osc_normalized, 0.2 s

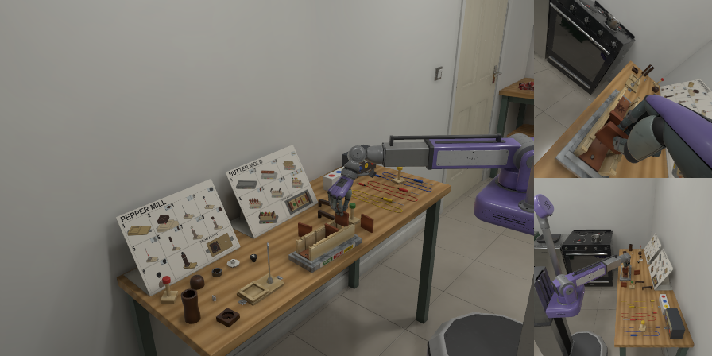R 537 491 1002, -1 -1 -100, 8 100 -1, 5, tips 15 38 122, 21 59 122, 4 58 123, -8 31 78, -18 32 71. Base. Camera -353 1833 1865, 63 -66 -40, -74 -67 -5

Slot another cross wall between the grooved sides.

[0.002, -0.001, -0.100, 0.000, 0.000, 0.000, 1.00, 0.000, 0.000, 0.000, 0.000, 0.000, 0.000, 0.000, 0.000, 0.000, 0.000, 0.000, 0.000, 0.000, 0.000, 0.000, 0.000, 0.000, 0.000]
